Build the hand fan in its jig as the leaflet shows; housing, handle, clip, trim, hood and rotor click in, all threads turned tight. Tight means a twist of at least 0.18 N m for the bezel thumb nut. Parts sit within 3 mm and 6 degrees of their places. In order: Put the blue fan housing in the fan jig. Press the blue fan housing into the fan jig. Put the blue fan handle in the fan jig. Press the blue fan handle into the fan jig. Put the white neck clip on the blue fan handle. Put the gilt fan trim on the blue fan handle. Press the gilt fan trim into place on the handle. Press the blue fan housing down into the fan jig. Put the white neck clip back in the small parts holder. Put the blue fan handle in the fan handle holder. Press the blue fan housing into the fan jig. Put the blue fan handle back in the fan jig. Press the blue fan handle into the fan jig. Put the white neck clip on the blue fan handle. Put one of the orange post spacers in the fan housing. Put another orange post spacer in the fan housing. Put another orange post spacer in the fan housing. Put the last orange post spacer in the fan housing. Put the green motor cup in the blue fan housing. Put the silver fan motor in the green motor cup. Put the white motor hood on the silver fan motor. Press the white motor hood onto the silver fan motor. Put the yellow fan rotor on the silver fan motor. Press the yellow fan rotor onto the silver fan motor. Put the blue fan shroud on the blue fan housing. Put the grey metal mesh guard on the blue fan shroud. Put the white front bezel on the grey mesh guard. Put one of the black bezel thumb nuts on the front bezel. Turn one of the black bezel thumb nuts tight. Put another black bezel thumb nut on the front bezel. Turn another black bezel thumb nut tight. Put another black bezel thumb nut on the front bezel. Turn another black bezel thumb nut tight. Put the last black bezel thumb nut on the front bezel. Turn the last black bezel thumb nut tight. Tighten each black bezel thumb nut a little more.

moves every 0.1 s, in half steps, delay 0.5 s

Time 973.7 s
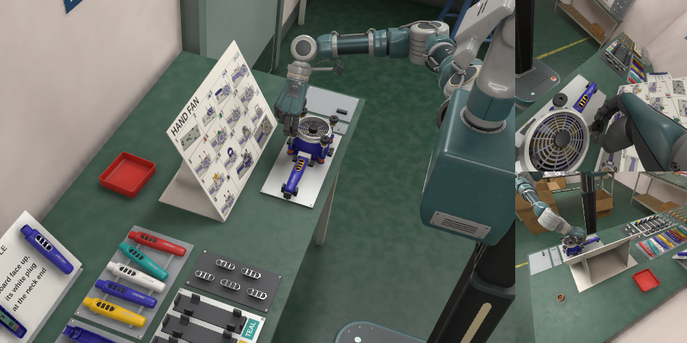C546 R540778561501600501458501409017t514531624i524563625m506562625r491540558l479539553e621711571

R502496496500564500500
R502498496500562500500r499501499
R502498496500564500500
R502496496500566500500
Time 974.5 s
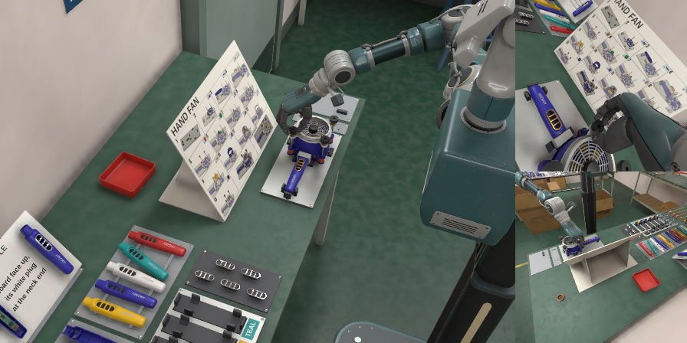C546 R541778561501600500400501499017t515531624i524564625m505562625r490542556l478541551e640700571

R501496498501600503500
R501496498502584501500
R501496498500562500500
R501496498501538498500
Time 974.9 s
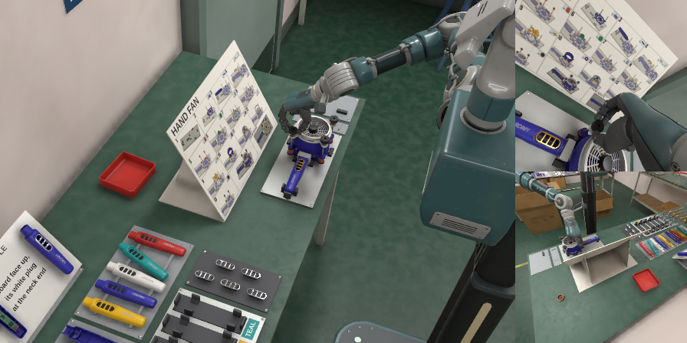C546 R541778561501600500412500548017t515531624i524564625m505562625r490542556l478541551e640704570

Rt506513496m501495498r500501500
R502496496500504500500
hold
hold
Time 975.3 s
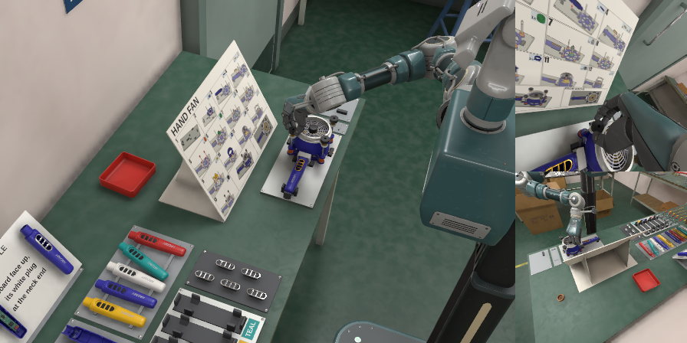C546 R540778561500600500459499591017t513531624i524564625m506562625r490542556l478541551e630719567

Rt503507498i499495499m500497499
Rt500501500i500499500m500499500
Rt500499500i500501500m500501500
Rt500499500i500502500m500502500
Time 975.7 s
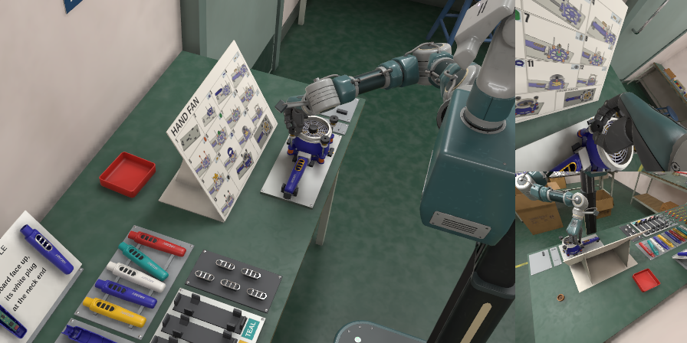C546 R541778561500600500470500595017t513531624i524563625m507562625r490543556l478541551e626723566

Rt500498500i500502500m500502500
Rt500497500i500502500m500502500
R501500498i500502500m500502500
hold
Rt501500500m500502500r500499502l500499501
Rt502500500m500502500r500497504l500499503
R501498498501496498500t502499500r501497505l501497504
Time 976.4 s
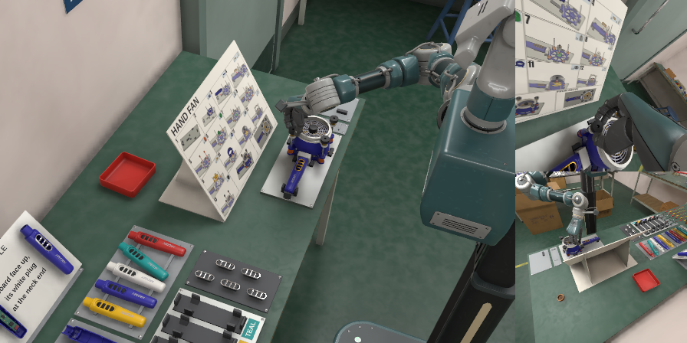C546 R541777561500600500470500595022t513528624i524566626m507564625r490543556l478541551e626723566

R501498498501484498500r500499506l501499505
R501496498500468500500r500500504
R502498496500448500500r500501503l500500502
R503498497500434500500r500500502l500500502
R503498499500424500500r500500502
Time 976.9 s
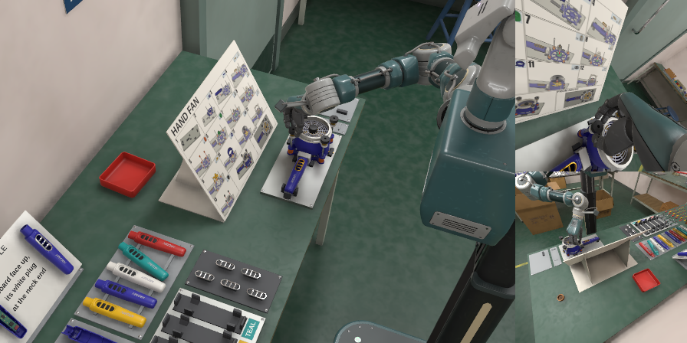C546 R540777561500600500470500595026t513526624i524568626m507567625r490541558l478541552e626723566

R501498498499422502500l500500502
R501498498499424502500
R500498500499436502500
R498498499499454502500
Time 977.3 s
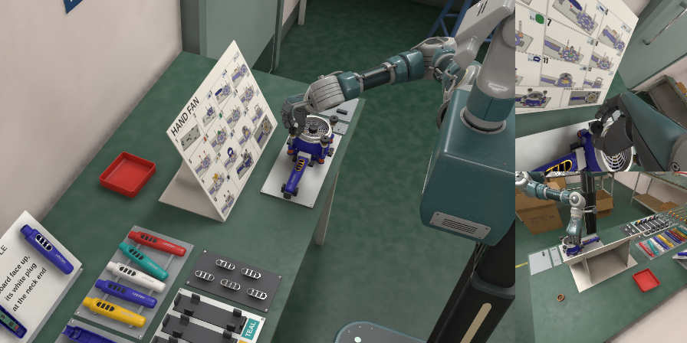C546 R540777561501600500450500586028t514525624i524568626m507568625r490540564l479539557e630719568

R498500499500472500500
R502504496500486500500
hold
R503502497
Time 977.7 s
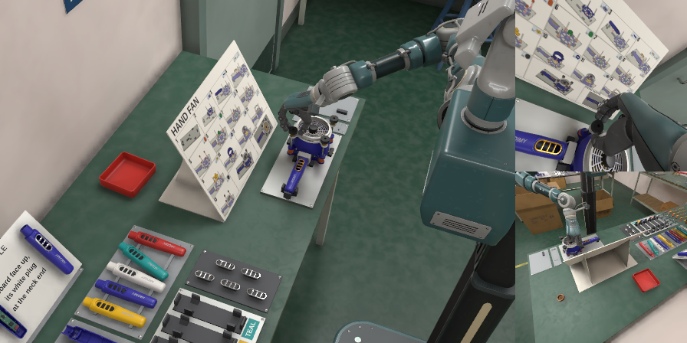C546 R541777561501600501412500548028t514525624i524568626m507568625r490540566l478539559e639707570

R501500498
Rt501500501
hold
Rt501500501
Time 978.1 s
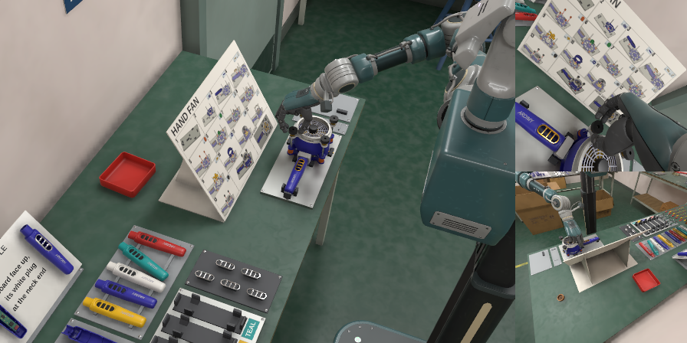C546 R540778561500600501403500526028t514525624i524568626m507568625r490540566l478539559e641703570

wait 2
Rt500506500i500494500m499495500
Rt500507500
Ri499494500m500495500
Rt500502499i499499499m500495500
Rt500505498i499496499m500499499
Rt501514496i499492498m500496498r500500498l501500499
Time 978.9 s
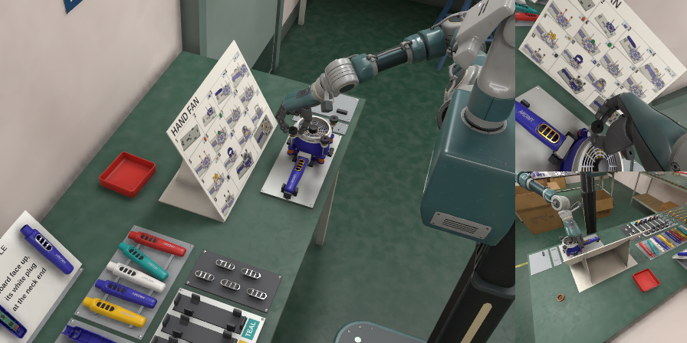C546 R540778561500600500403500526027t515526625i524568626m507568625r490540566l478539559e641703570

Rt502522493i499489497m500493496r500500497l501500497
Rt503524492i498487496m500490496
Rr500500497l501500497
Rr500500497
Rm499491496l501501498
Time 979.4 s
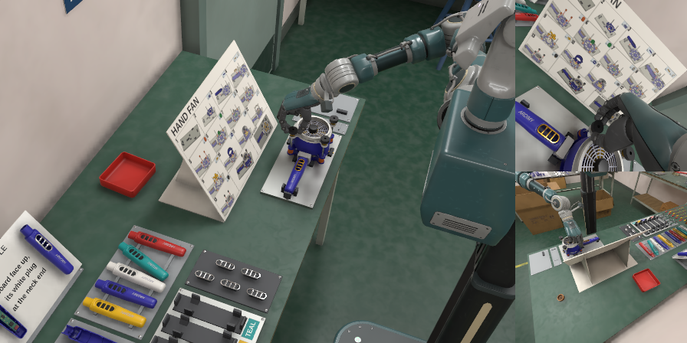C546 R540778561500600500403500526020t515529625i524564626m506563626r490540566l478539559e641703570

Rr500500497l500500498
R501500498500506500500
R501500498500520500500r500501497l500500498
R501500498500536500500
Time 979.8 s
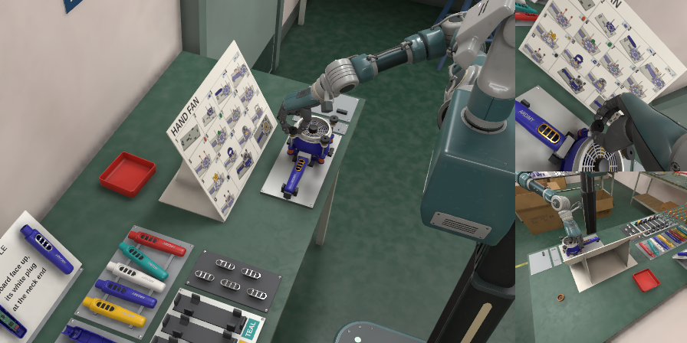C546 R540778561500600500403500526017t515531624i525563626m507562625r490540563l479539556e641703570

R501500498502550501500
R501500498502558501500r499501499l500501499e479530498
R501500498500560500500
R501500498500560500500t509522493r500501499l500501499
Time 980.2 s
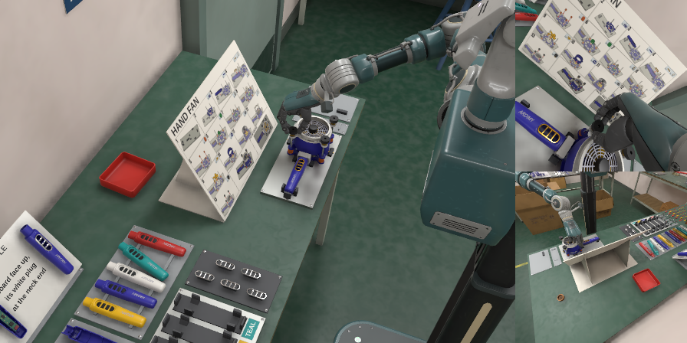C546 R540778561500600500404500527016t514531624i524563626m506562625r490540559l479539554e641704570

R501500498500560500500
R503500499501562498500
R503500499501562498500t511522492r499501499l500501499
R501500498501562498500
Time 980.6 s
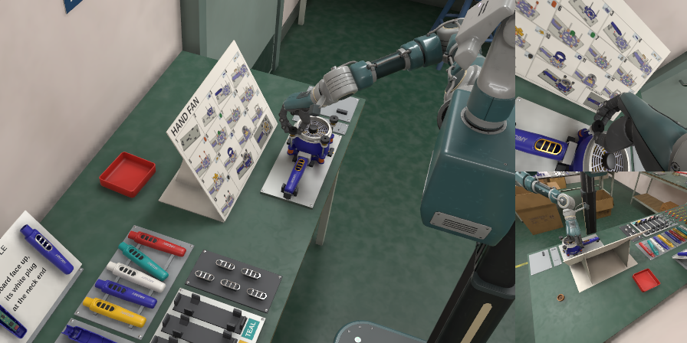C546 R540778561500600500417500556016t511532624i524562626m506562625r490541557l479540552e638708569

R502500496500560500500t513522492m499490496
R502500496500556500500
R502498496501546498500t515522493i497489496
R499498497501532498500
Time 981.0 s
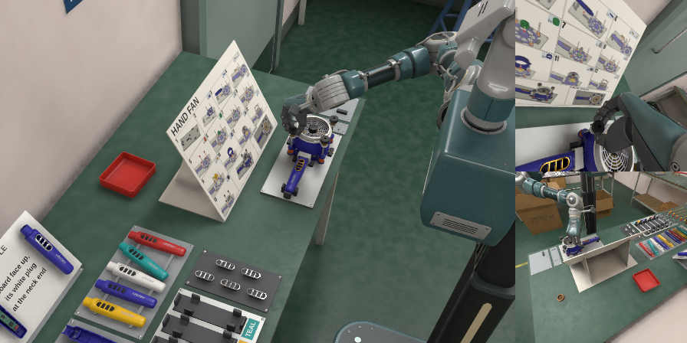C546 R540778561500600500448500586015t510532624i525562626m506562625r490542557l478541551e631718568

Rt517521493i496487496e486504498
R501498498500506500500
hold
hold
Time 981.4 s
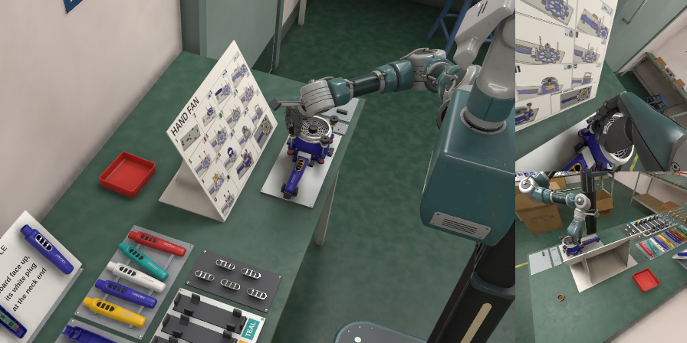C546 R541778561500600500488500599014t508533623i525562626m505561624r489543556l478542551e622728564

hold
hold
Rt519521493i496486495
R498498499
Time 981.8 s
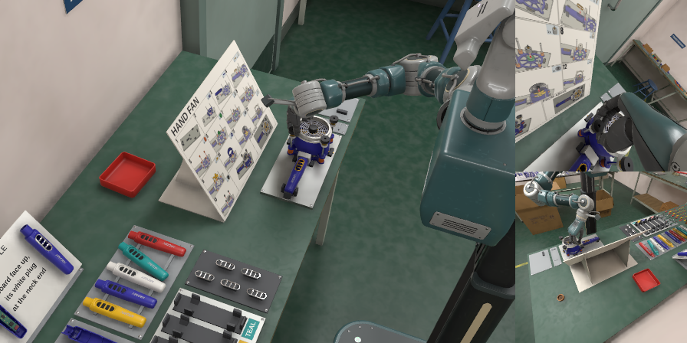C546 R541778561500600500501500600013t507534623i525562626m505561624r489543556l478542551e618730563

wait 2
Rt515517495i497488496m500494498
Rt506507499i499496499m500498499
Rt500499500i500501500m500501500
Ri500502500m500501500
Rt502498500i500503500m500502500
Rt502498500i500503500m500502500
Rt503494500i500505500m500506500r500500501l500500501
Rt507494501i499505500m501506501r500500503l500498504
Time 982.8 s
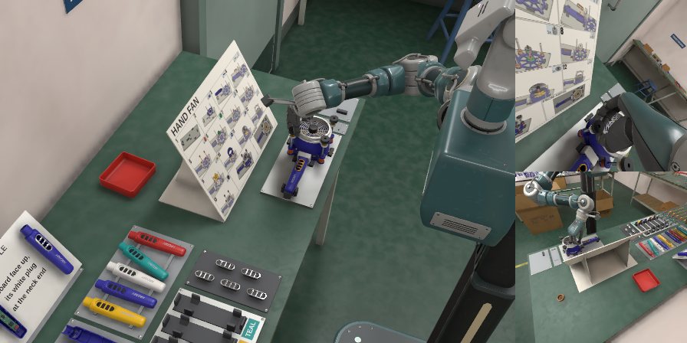C546 R540778561500600500501500600014t505533623i525562626m505561624r489543556l478542551e618730563

Rt509495501i499503500r500499504l500499503
Rt506498501m501501501r500498507l501498505
R503498497t503500501i499499500r500499504l501500503
Rt501501500r500501503l500501503
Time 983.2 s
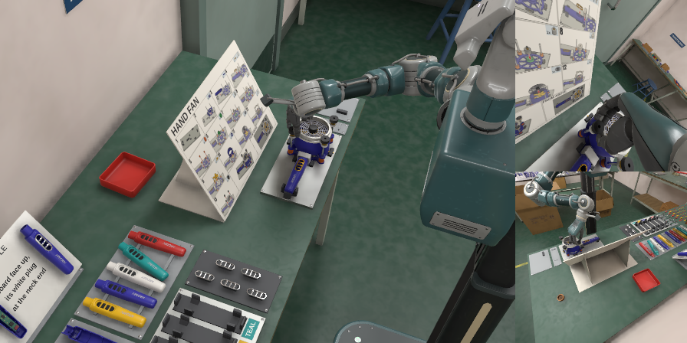C546 R540778561500600500502500600020t505530623i525565626m505564625r489543556l478542551e618730563

Rr500500502l500500502
Rr500500502
Rm500500499
R501496498t501499500i500501499m500501499r500499501l501500501
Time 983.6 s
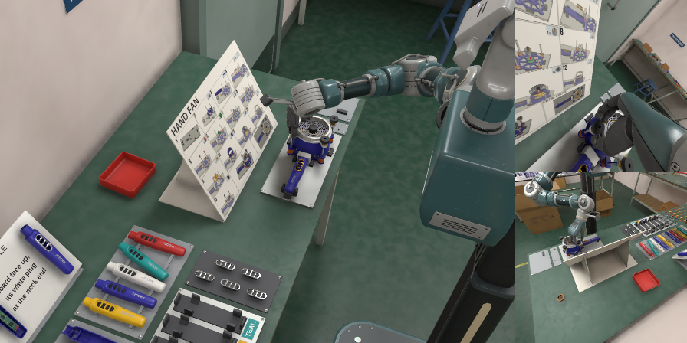C546 R540778561500600500502500600030t514524624i524569626m506569626r490541562l478540556e618730563

R504472500500498500500l501500501
R508446501502494501500i500501500m500501500r500499501
R523442507502480501500l500499501
R539458514500468500500
R549478518498462499500
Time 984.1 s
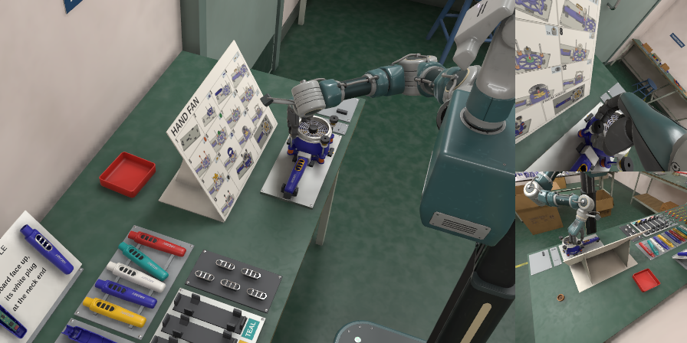C546 R540778561500600500502500600028t514525624i524568626m506568625r490541565l478540558e618730563

R549494518500462500500
R547502518500460500500
R547504518500460500500l501500500
R548504520500460500500
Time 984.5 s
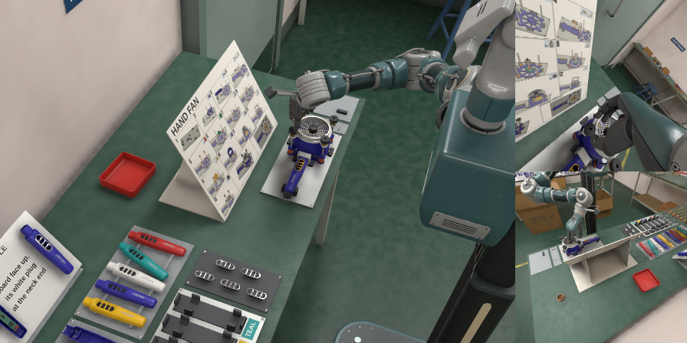C546 R542770562500600501496499600030t515524624i524569625m506569625r490540566l479539559e621726565

R548504520500462500500
R549504518500462500500
R547504518500460500500
R543506516500464500500
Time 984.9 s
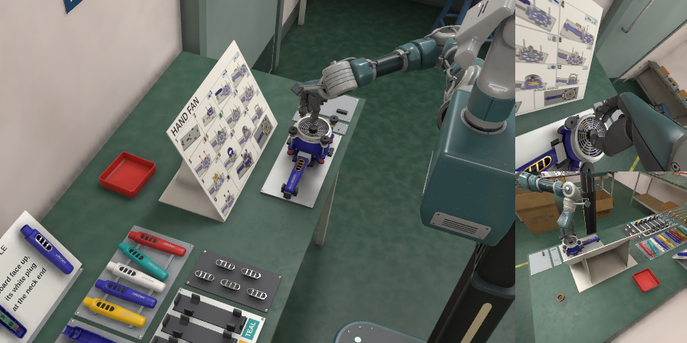C546 R552768566500600501469500595030t515525624i524569626m506569625r490540566l478539560e638710569

R537506516500468500500
R528510510498478499500
R516510504497486501500
R506508500
